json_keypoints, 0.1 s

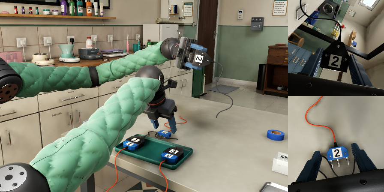R 590 510 32, 7 46 -88, 99 -14 0, 62. L 681 578 269, 76 -65 -7, 18 11 98, 52. Camera 942 -304 378, -45 85 -26, 88 47 1
{"right": {"points": [581.7, 454.8, 138.1, 549.4, 516.0, 31.9, 630.2, 504.6, 32.1]}, "left": {"points": [589.9, 655.2, 277.5, 687.7, 581.6, 304.1, 674.7, 573.9, 234.1]}}

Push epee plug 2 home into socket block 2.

{"right": {"points": [582.6, 454.8, 125.4, 550.0, 516.7, 19.6, 630.8, 505.3, 19.6]}, "left": {"points": [589.8, 655.0, 277.8, 686.6, 580.8, 299.5, 675.5, 574.3, 239.3]}}
